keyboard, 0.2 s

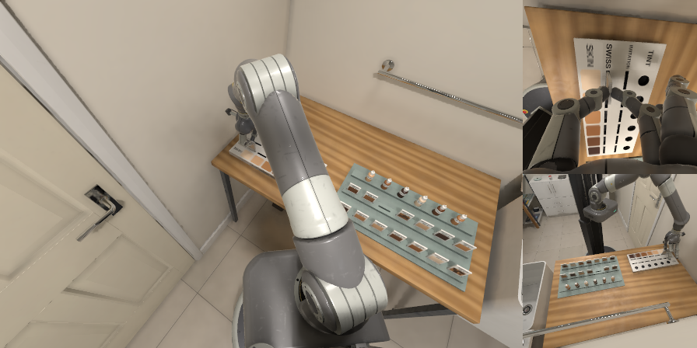R -48 800 704, 6 99 9, 56 -11 82, 0, tips 0 -12 175, 30 105 172, 0 10 177, -30 100 175. Base. Camera 893, 0 84 55, 100 0 0

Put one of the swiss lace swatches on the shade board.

> f8
